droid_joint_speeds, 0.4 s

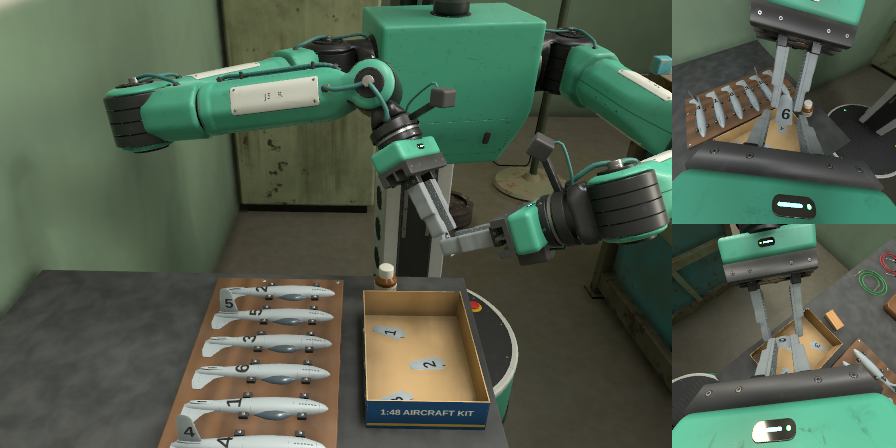R joints 92 57 -78 127 70 -68 -157, 568 -166 197, 59 34 -73, 69 -67 25, 20. L joints 84 8 -76 64 -44 79 -88, 589 -148 183, -52 -69 -50, -70 68 -22, 39. Torso joints 491. Camera 1199 -401 589, -85 13 -51, 15 99 0

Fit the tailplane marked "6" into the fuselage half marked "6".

[-0.01, 0.09, 0.01, -0.04, 0.10, -0.04, 0.01, 0.83, 0.09, 0.06, 0.08, -0.28, 0.06, 0.32, -0.12, 0.65, 0.000]
